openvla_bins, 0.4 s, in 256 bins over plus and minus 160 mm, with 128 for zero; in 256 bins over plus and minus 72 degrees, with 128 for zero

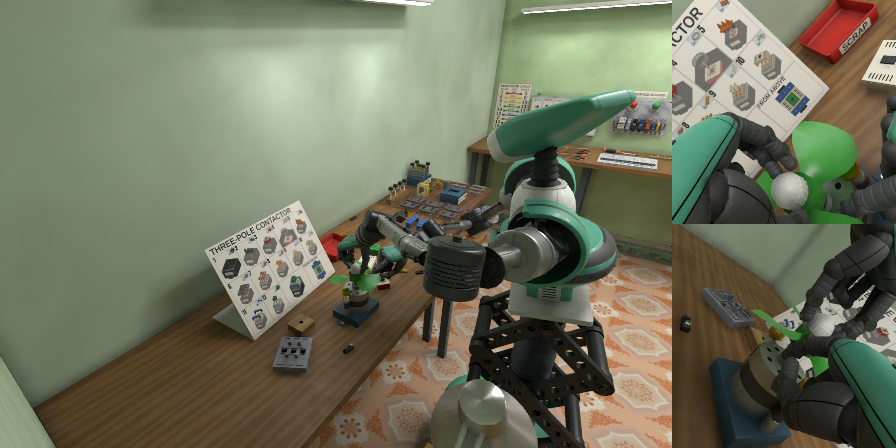R 152 178 1156, -37 88 30, -87 -21 -44, 0, tips 33 78 94, 29 110 121, 5 40 64, -10 37 58, -22 37 55. L 62 129 1100, 3 90 44, 62 33 -71, 35, tips 15 -22 124, 24 -72 126, 6 -72 125, -10 -41 65, -21 -39 59. Base. Camera 1578, -4 -90 -44

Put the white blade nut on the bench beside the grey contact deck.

128 128 128 128 128 128 0 128 128 128 128 128 128 128 128 128 128 128 128 128 128 128 128 128 128 130 183 157 93 128 128 128 128 128 128 128 128 128 128 129 129 128 128 128 128 128 128
